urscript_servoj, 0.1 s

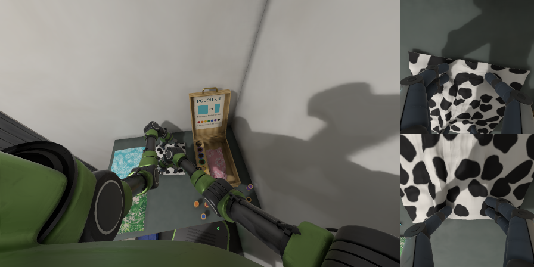R joints -54 33 42 39 -57 106, 385 293 17, 1 0 -100, 35 -93 1, 61, tips 0 -37 145, 12 40 146, -12 41 146. L joints 23 20 62 39 -85 83, 564 356 18, -1 1 -100, 36 -93 -1, 66, tips 0 42 146, 12 -41 147, -12 -41 147. Torso joints 723. Base. Camera 103 18 918, 56 12 -82, 22 -98 0
servoj([-0.9396, 0.5702, 0.7299, 0.6873, -0.9929, 1.8488]) # right
rq_move(132) # right
set_thumb([0.000, -0.037, 0.145]) # right
set_index([0.012, 0.040, 0.146]) # right
set_middle([-0.012, 0.041, 0.146]) # right
servoj([0.4067, 0.3512, 1.0868, 0.6873, -1.4916, 1.4564]) # left
rq_move(122) # left
set_thumb([0.000, 0.042, 0.146]) # left
set_index([0.012, -0.041, 0.147]) # left
set_middle([-0.012, -0.041, 0.147]) # left
set_torso([0.723])
set_base([0.000, 0.000, 0.0000])

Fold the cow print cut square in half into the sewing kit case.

servoj([-0.9396, 0.5726, 0.7223, 0.6834, -0.9915, 1.8494]) # right
rq_move(141) # right
set_thumb([0.000, -0.033, 0.145]) # right
set_index([0.012, 0.041, 0.146]) # right
set_middle([-0.012, 0.041, 0.147]) # right
servoj([0.4050, 0.3518, 1.0813, 0.6861, -1.4865, 1.4554]) # left
rq_move(120) # left
set_thumb([0.000, 0.043, 0.145]) # left
set_middle([-0.012, -0.039, 0.147]) # left
set_base([0.000, 0.000, -0.0001])
